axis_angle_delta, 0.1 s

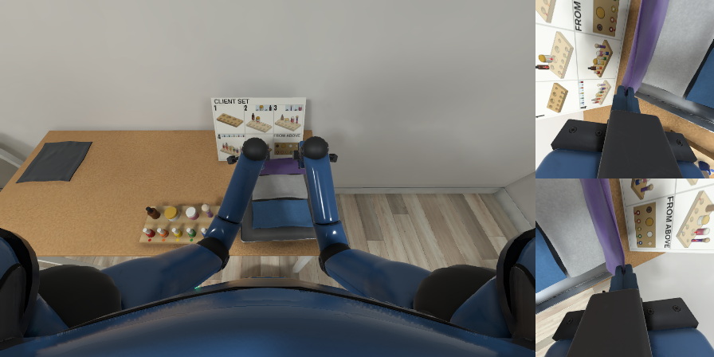R 602 -135 177, 51 1 -86, 86 2 51, 5. L 598 40 175, 50 1 -86, -86 -2 -51, 5. Base. Head 0 58. Camera 99 0 827, 53 0 -85, 0 -100 0

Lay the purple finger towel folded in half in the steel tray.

right position: 1.2 0.3 -1.0; rotation: -0.05 -0.88 0.46 1.1; gripper: 0.4
left position: 1.0 0.3 -1.0; rotation: 0.00 -0.95 0.32 1.6; gripper: 0.3
base: 0.0 0.0 0.0
head: -0.1 0.0
